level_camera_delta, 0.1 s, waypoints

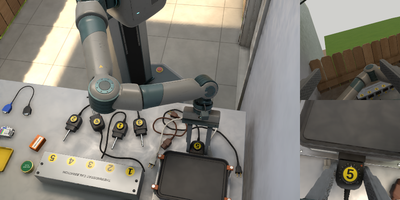R 90 1086 524, -11 87 -48, -98 -1 21, 54. L 78 536 925, -45 7 -89, -88 10 46, 128. Camera 1133, -7 82 57, 100 8 0

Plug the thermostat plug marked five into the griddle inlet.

R500498501498499500518 L500500500500500500500
